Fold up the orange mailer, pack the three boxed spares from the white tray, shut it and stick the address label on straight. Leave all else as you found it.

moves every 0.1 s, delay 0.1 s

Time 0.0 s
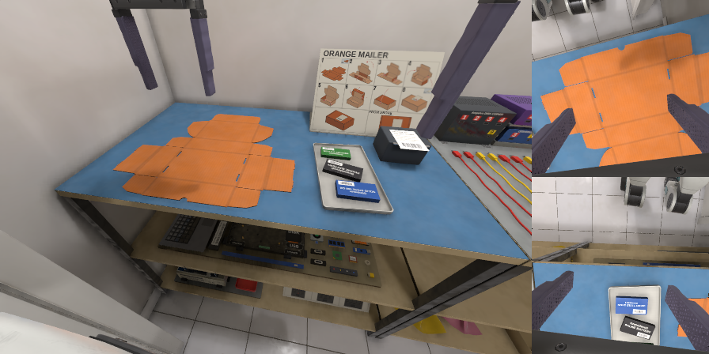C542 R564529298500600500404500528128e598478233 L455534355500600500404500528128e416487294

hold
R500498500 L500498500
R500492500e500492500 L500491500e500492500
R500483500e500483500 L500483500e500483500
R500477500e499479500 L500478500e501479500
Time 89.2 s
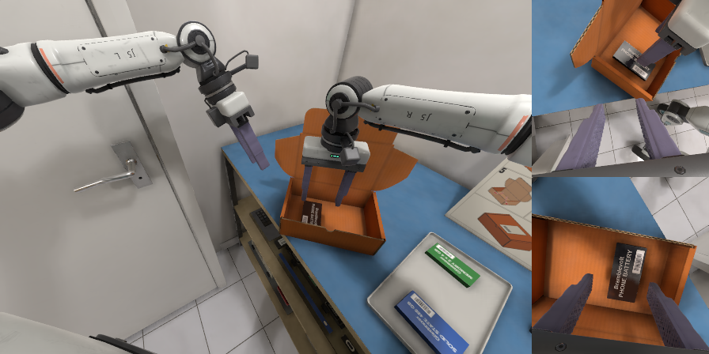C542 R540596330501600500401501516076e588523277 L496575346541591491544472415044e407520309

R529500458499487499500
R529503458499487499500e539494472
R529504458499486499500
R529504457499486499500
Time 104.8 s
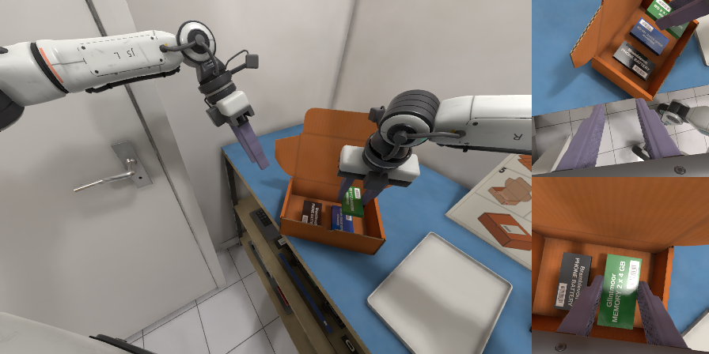C542 R555602334508595530597500474047e603515265 L496575346541591491544472415044e407520309

R500540500
R500533500
R500524500
R500512500
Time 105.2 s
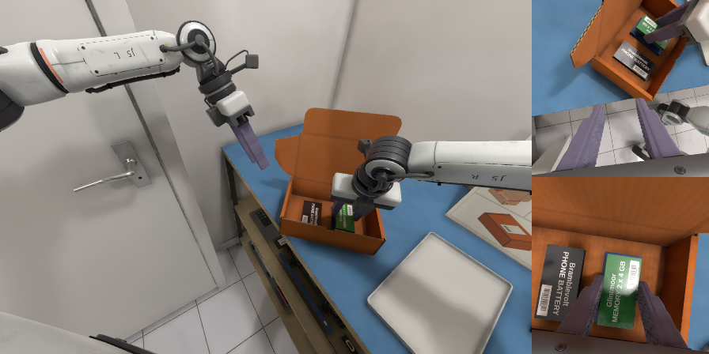C542 R555615334508595530597500474047e602523268 L496575346541591491544472415044e407520309

hold
hold
R500501500500500500511
hold
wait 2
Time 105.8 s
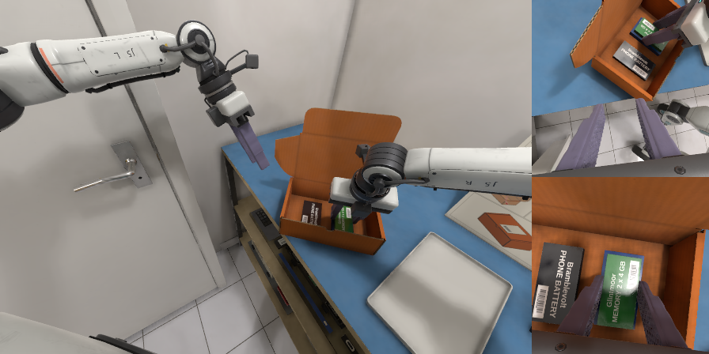C542 R555615334508595530597500474057e602523268 L496575346541591491544472415044e407520309

hold
hold
R500488500e499489498 L501502506503505499500
R500467501e500479494 L504506518507516498500
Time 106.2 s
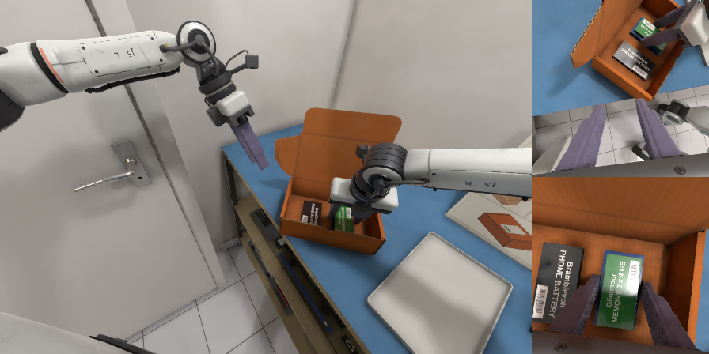C542 R555615334508595530597500474058e602521268 L496575347541591492543473414044e407520309

R501453500500499500500 L506509525509523497500
R504451498499496500500 L506511527510525496500
R509452497497491499500 L506511527510525495500
R514454496496484497500 L506510527509525494500
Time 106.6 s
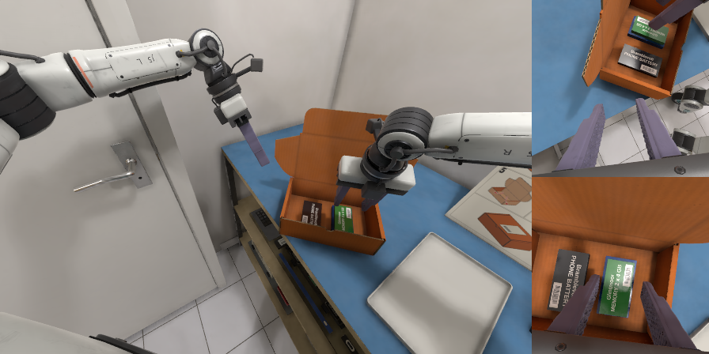C542 R557592334506595529598499481058e605512262 L499580359543589489505485401044e416526314

R519456497495479497500 L510509526509525494500
R523458501495476497500 L517509522508523493500
R526460505495474497500 L523507512506517495500
R528463508495472497500 L526504501503508498500
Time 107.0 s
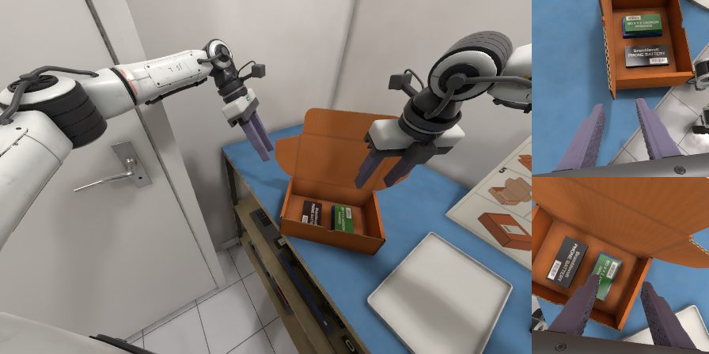C542 R565575334502597524599495512058e609509256 L504583367547587483473495404044e431531318

R530469511494470497500 L521501496
R532476514494470496500 L510500497
R531486515495470496500
R530496515495469497500
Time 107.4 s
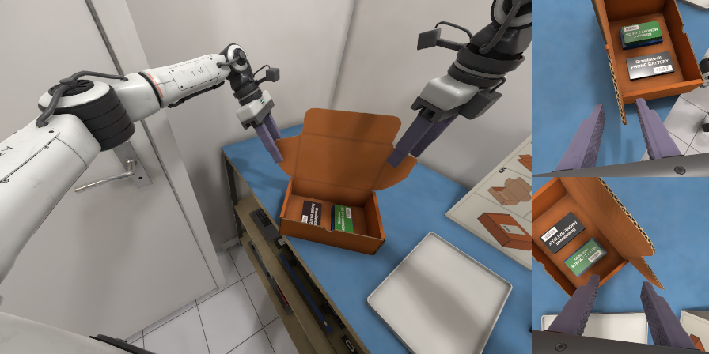C542 R579562339497599516583494555058e606509260 L512584366547587482469497405044e435531318

R530508513494469497500
R529518510494470496500
R523527506494470496500
R515535503494471496500
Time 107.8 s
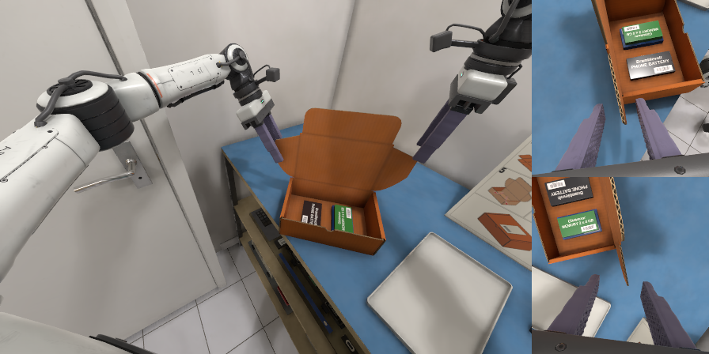C542 R591567344496600504549498587058e599515268 L512584366547587482469497405044e435531318

R500531503495478497500
R481516506498490498500
R478503506500497499500
R488499503
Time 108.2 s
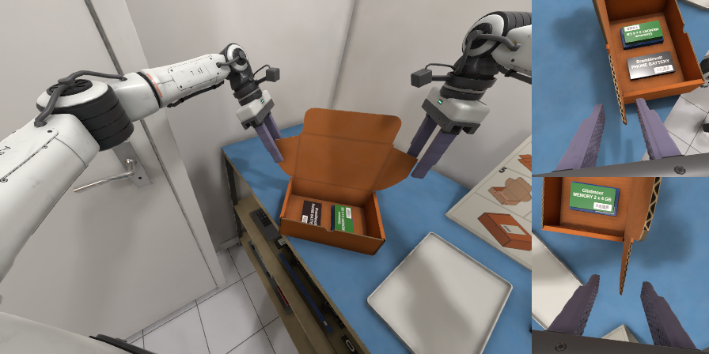C542 R588577345499600498525503597058e593519273 L511584366547587482469497405044e435531318

hold
hold
hold
R500500500500500500460 L500500500500500499460
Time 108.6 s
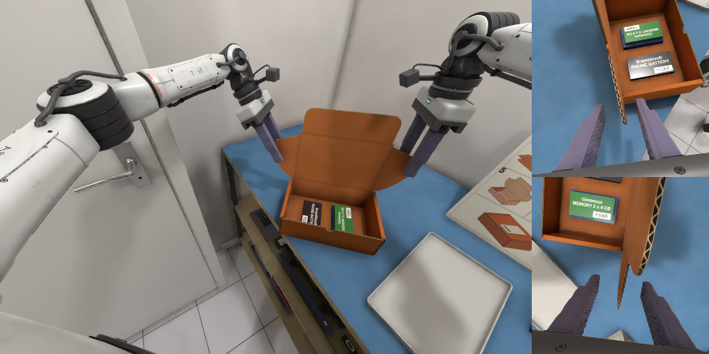C542 R587577346499600498524502597058e593519273 L511584366547587482469497405044e435531318

R500500500500500500460 L500500500500500499460
R500500500500500500460 L500500500500500500460
R500500500500500500460
R500500500500500500465
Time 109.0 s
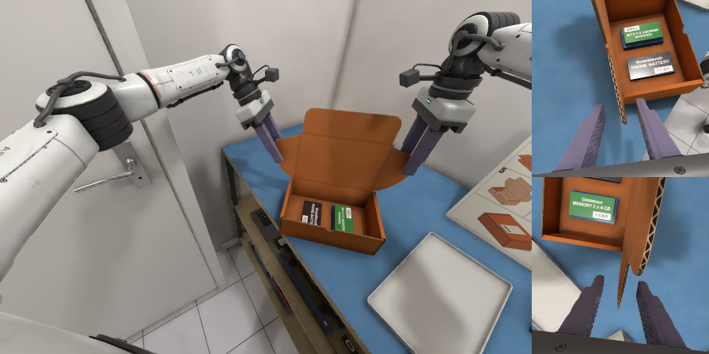C542 R587577346499600498524502597024e593519273 L512584366547586482469498405044e435531318

hold
hold
hold
L500500500500500500462
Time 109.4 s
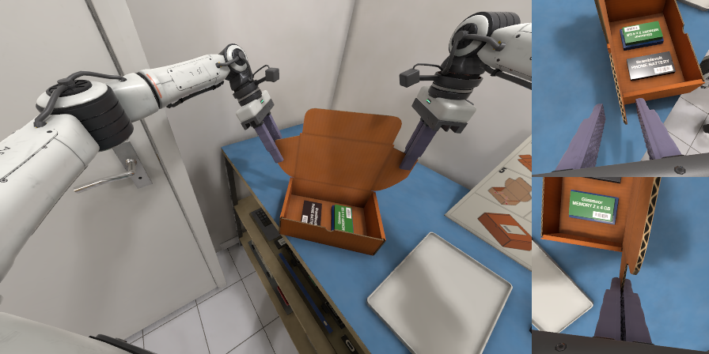C542 R587577346499600498524502597002e593519273 L512584366547586482469498405016e435531318

hold
R500500500
hold
hold
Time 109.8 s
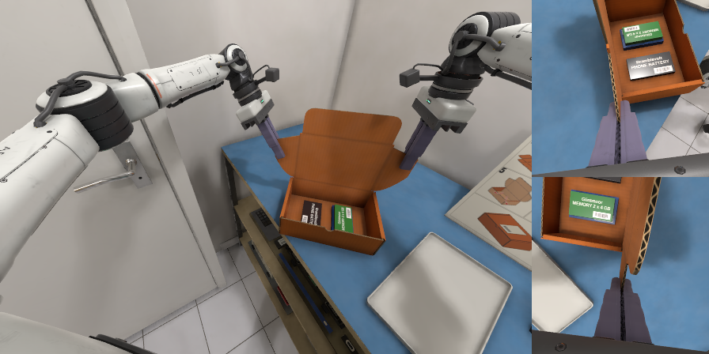C542 R587577346499600498525502597002e593519273 L512584366547586483469498405002e434531318

hold
R499500498500506500500 L499500499500494500500
R498500495500516499500 L499499495500482501500e468490494
R497500492500523499500 L498499490501473501500e458488492
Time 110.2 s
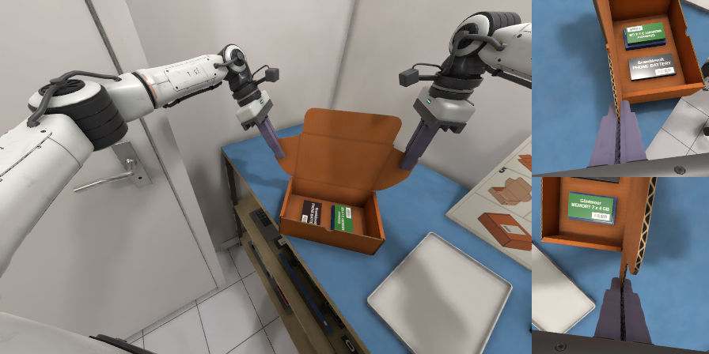C542 R587577345499600498536502593002e595519272 L511584366549587489482498402002e428529317

R495500490500528499500e510492491 L499499487500470501500e462486489
R494500489500532499500 L501500487500468501500
R492501488501533499500 L503500485501467500500
R490501488503533499500 L504501484503467500500
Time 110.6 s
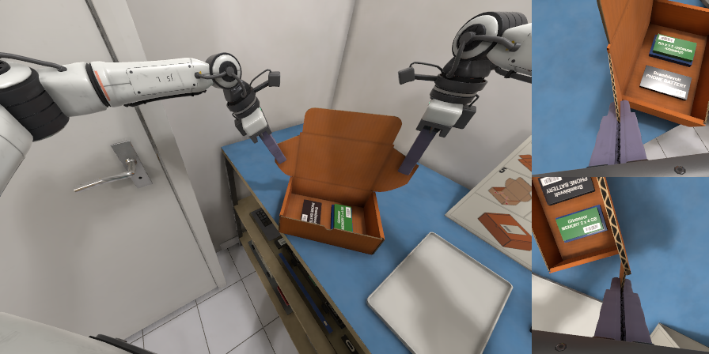C542 R583577340500600501577500563002e601516267 L512584359547586519536501407002e414522312

R490501490503533499500 L506501485502468499500
R489501492502533500500 L507501487501468499500
R488501495502534501500 L508501489501467499500
R487501496502534501500 L510501489501467499500
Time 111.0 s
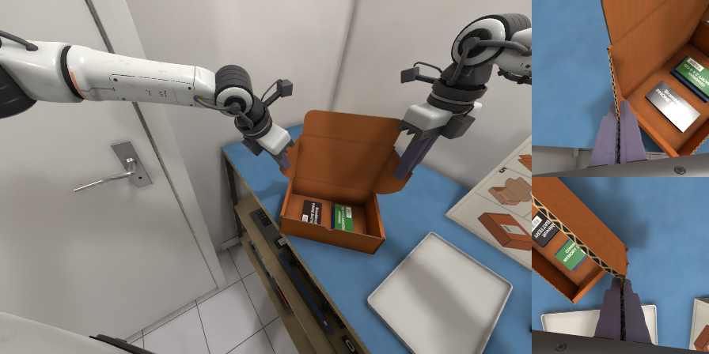C542 R578578336501600504597498524002e604513263 L514584354536584541573502431002e418512311

R487501497502532501500 L510501491500468498500
R488502498503529501500 L510502493501471498500
R489503496506524500500 L508503493504476497500
R491505494510518499500e511491485 L505505492508482496500e528495500
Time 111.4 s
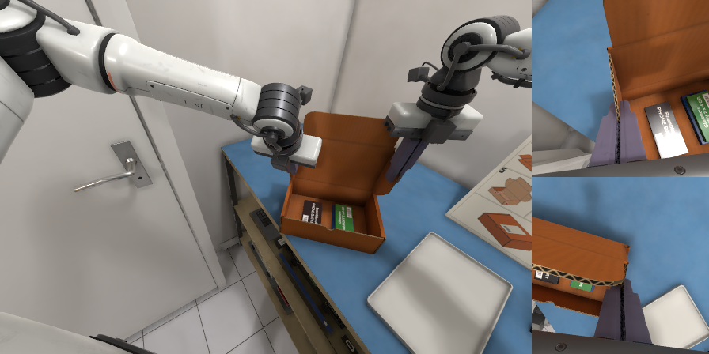C542 R573578335503600509598499480002e605511261 L518585351518581556595501469002e434508312

R494508491514510498500e516491479 L501508491512490495500e519497500
R497510489516504496500 L498509491514497496500
R498511488516501496500 L497511491515499496500
R498512488516501495500 L497512492515499496500
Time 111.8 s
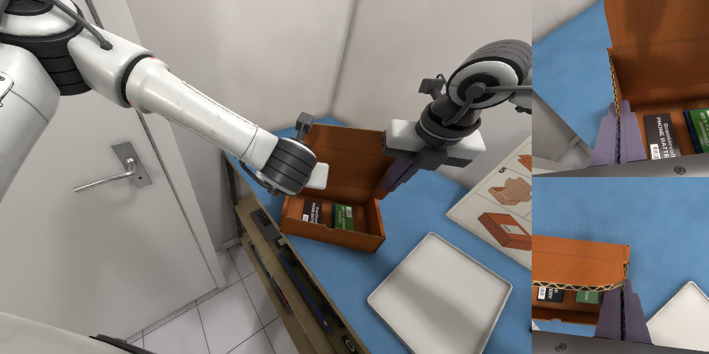C542 R571583330510593536596501471002e613509251 L518589346519561577597499476002e442509313

R498512489515501496500 L498511493514499496500
R498510492513500497500 L498510495512499497500
R499506496507500498500 L499506497506499498500e513507501
R499502499 L499502499501499500500
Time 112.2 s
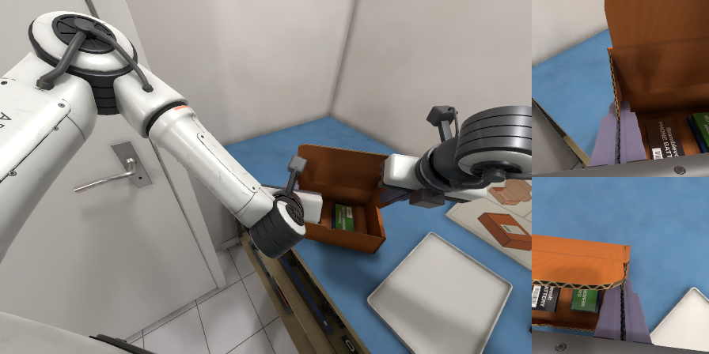C542 R570587327514586550596502471002e617510247 L518592345521548585597498476002e449515315

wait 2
R500500500500500500540
R500500500500500500540
R500500500500500500540
R500500500500500500540
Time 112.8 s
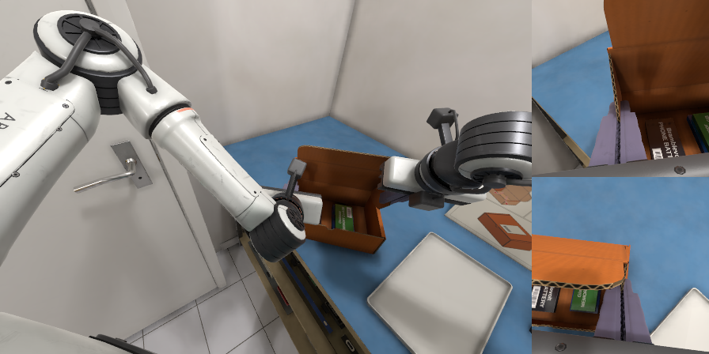C542 R570586327513586550596502471004e617510247 L518592345521548585597499477002e450514314

R499500500500500500540
hold
R500500500
hold
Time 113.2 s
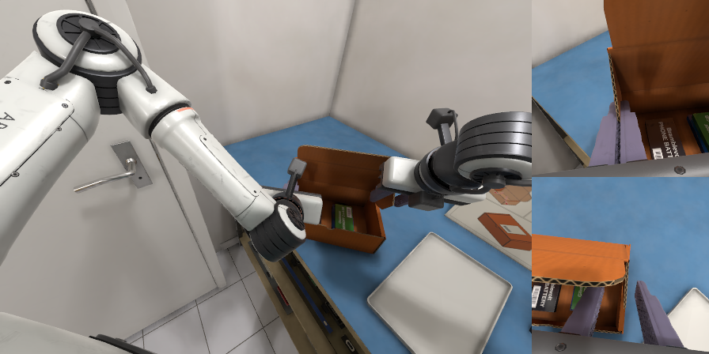C542 R570587327513586550596502471045e617510247 L518592345521548585597499477002e450514314

hold
hold
R499491495499499500500
R497473483498495498500
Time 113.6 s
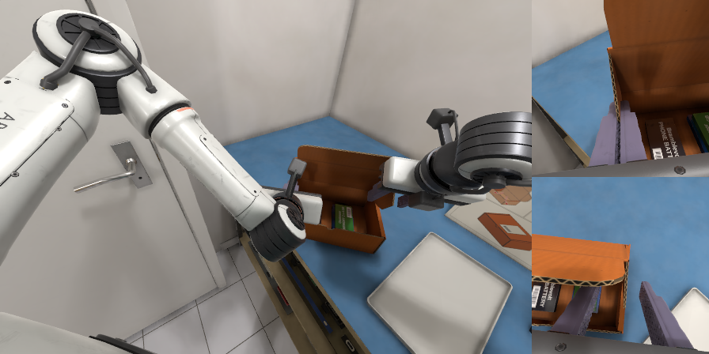C542 R570586327513586549596501472054e617509246 L518592345521548585597499477002e450514314

R496459477496489497500e504482477
R495454481494481496500e504484476
R495456488492474496500e504491482
R497461495491470496500e501495491
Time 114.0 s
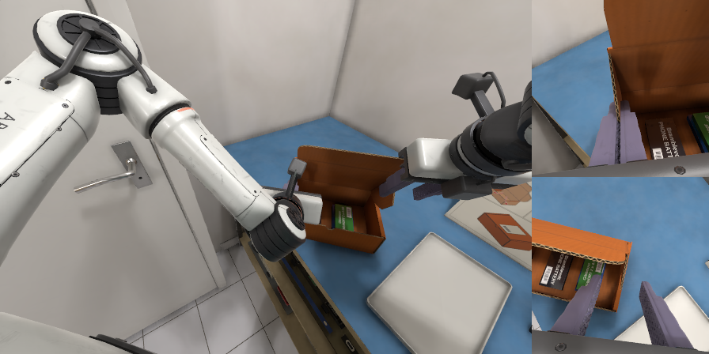C542 R568566318505589545600494500054e619503236 L518592345521548585597499477002e450514314

R498466502490469497500
R497472507490469497500
R496478511490469496500
R494482516490468495500
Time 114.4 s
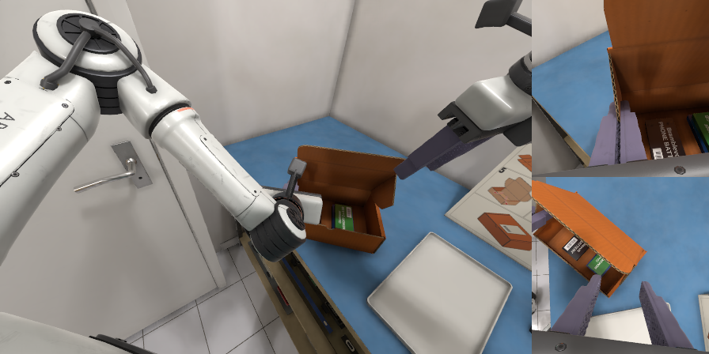C542 R567554319493594532591493541054e616502241 L518592345521548585597499477002e450514314

R490485521490469495500
R484488525491469494500
R478490528491470492500
R474492530492472492500
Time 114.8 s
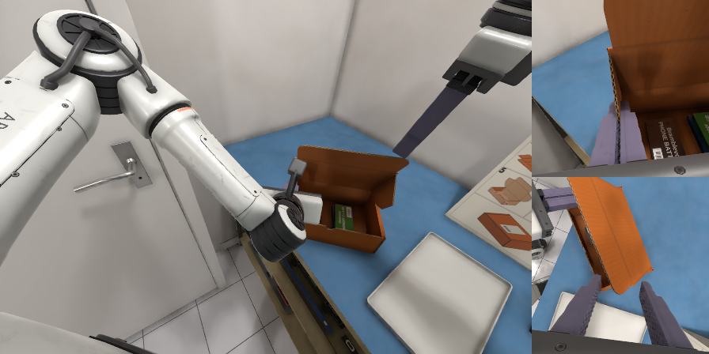C542 R559547330491599509556497583054e599500260 L517592344521548585597499477002e450514314

R472498529494475492500
R475513524496480493500
R481524516498486495500
R490523503500493497500
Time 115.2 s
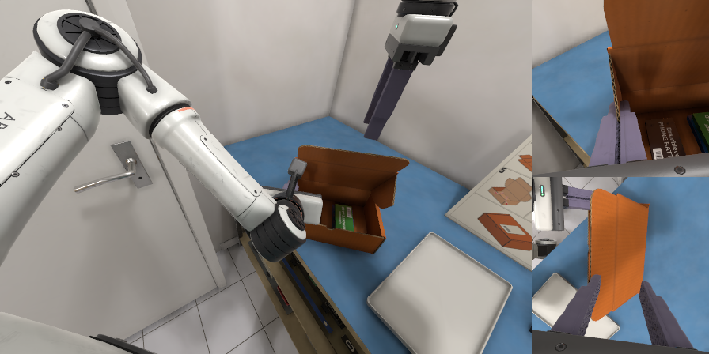C542 R549550340498600499529501596054e577504274 L518592344521548585597499477002e450514314

R496518492
R498514488
R497512488e515497492
R497512489e512498494
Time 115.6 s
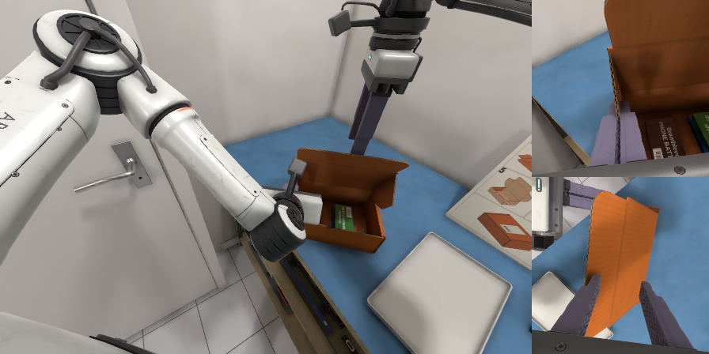C542 R547557336500600500526500597054e583504272 L518592344521548585597499477002e450514315

R497514491
R498517492
R498519494
R499520497
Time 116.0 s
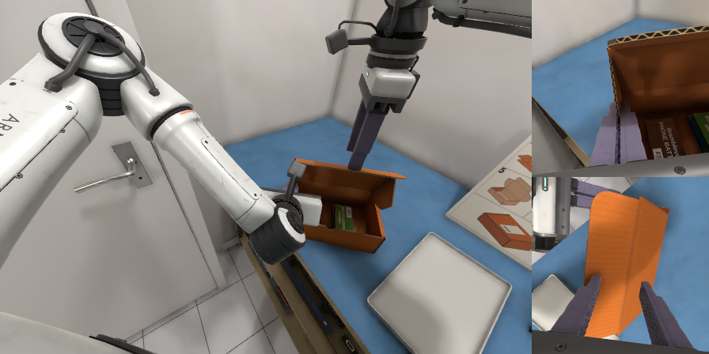C542 R545564332500600500526500597054e587505271 L518592344521547586597499477002e450515315

R500520500
R501522503
R502523506
R502520509
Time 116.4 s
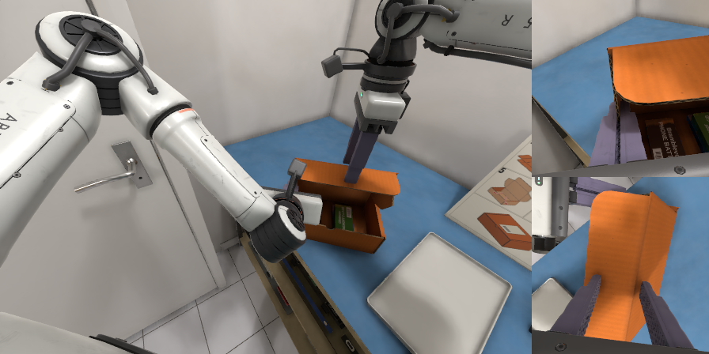C542 R545572332500600500526501597055e589509272 L518592345521548585597499477002e450514315

R502515509
R502510506
hold
hold
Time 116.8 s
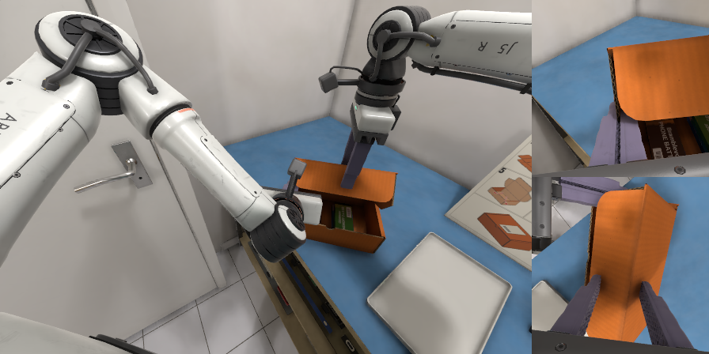C542 R546576334500600500526500597054e589511273 L518592345521548585597499477002e450514314

hold
L500501500499500500520
hold
hold
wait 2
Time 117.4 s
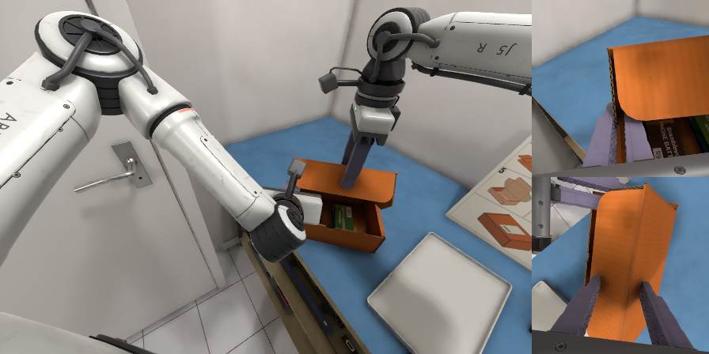C542 R546576334500600500526500597055e589511273 L518592344521548585597499477022e450514315

hold
L499501497499500500500
L496502485496500501500
L493504474492500501500
L492504472491500502500
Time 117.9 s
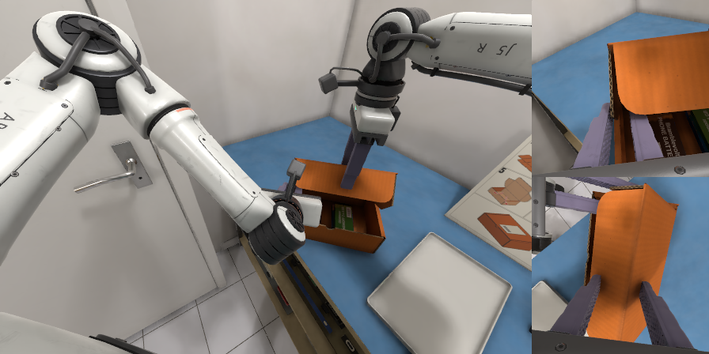C542 R546576334500600500526500597055e589511273 L516593340521553583597498477022e449514315

L490504476492500502500e495494498
L486501485493500502500
R501505501502500499500 L479495496492500502500
R501512501508500497500 L467490509490500502500
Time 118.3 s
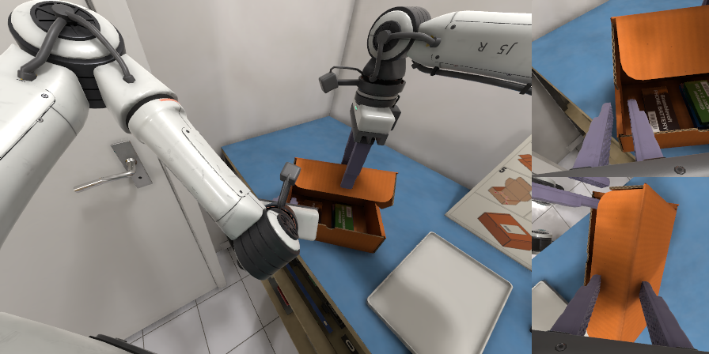C542 R546576334500600500526500597055e589511273 L511593331519563575597498477022e441510314

R500518499514500496500 L462490516491501502500e436488489
R499518495516500496500 L468502515495502500500e449498490
R499517492515500496500 L477512515497503498500
R499517492514500496497e511493489 L484509520494505498500
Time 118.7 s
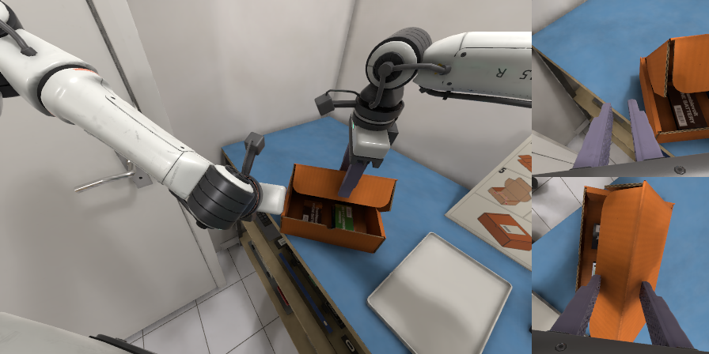C542 R545582333505598520525479595055e597509267 L496592337520571568597497475022e417510310

R499517492513500497509e507494492 L489503521493506498500e460509487
R499517493512500497500 L495500512e477508493
R499517493512500497500
R500516495512500497500 L500500501500500500500
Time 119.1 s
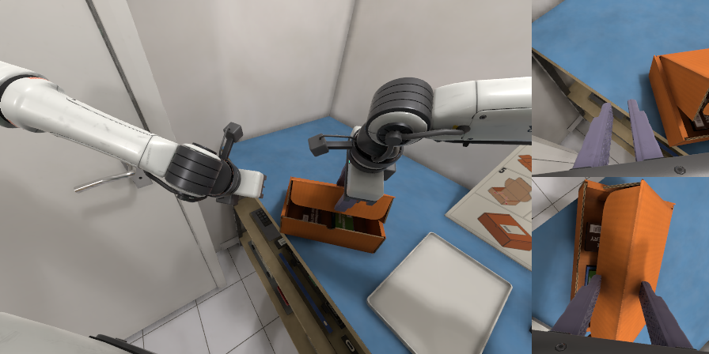C542 R544588329510591541523458588055e599507264 L492594343526575561595492469022e406512306

R500515496511500497500
R500514497508501497500
R500511498505500498500
R500506500503500499500
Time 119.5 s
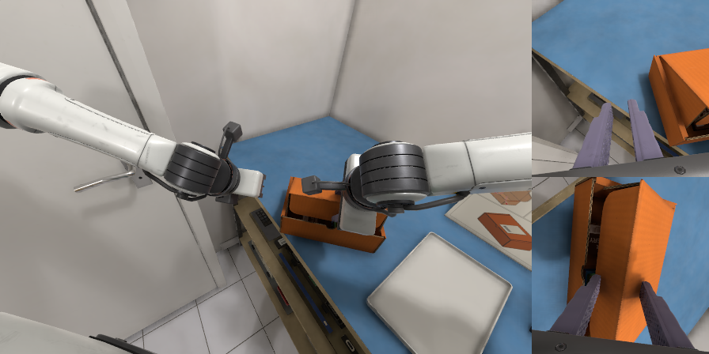C542 R544594327514583554521444580055e598508265 L492593343526575561595492469022e406513306

hold
R501502501
hold
R501503501500500500503
R500508500501500500500
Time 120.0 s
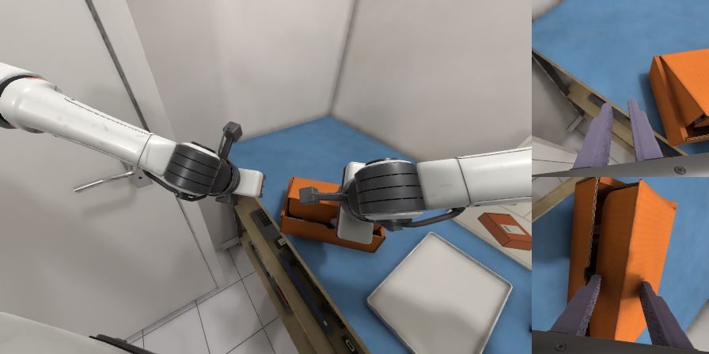C542 R544595327515581556521442579055e598508266 L492593343526575561595492469022e406513306

R500511499498500500500
R501508499487500503500
R501505498476501506500
R501502497471501507500
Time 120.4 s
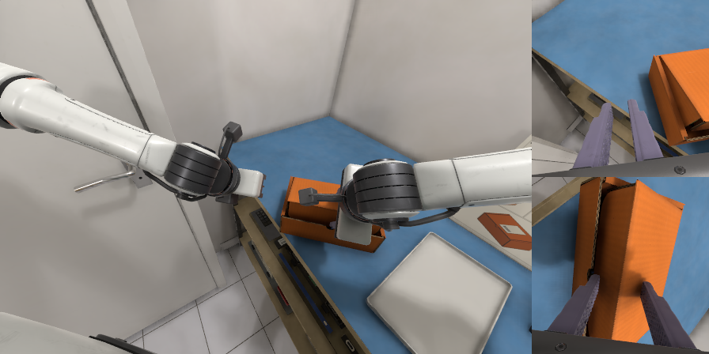C542 R544597326511590542523457587058e599510266 L492594343526575561595492469022e406513306

R500500497471500507500
R499501498474500507500
R499504498477500507500
R499506498482500505500
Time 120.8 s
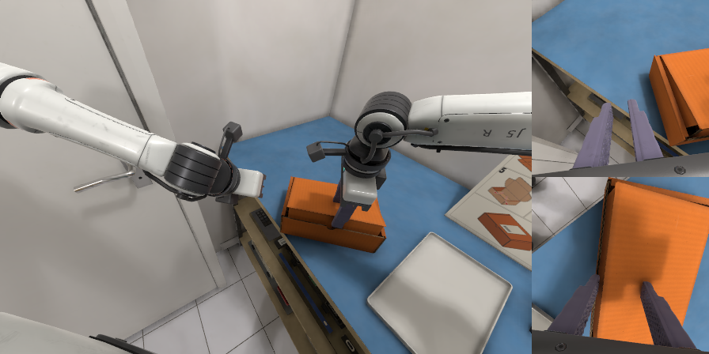C542 R544597325502600508526492596058e596516271 L492593343526575561595492469022e406512306

R499508498487500504500
R499511499492500502500
R499512499496500501500
R499508499
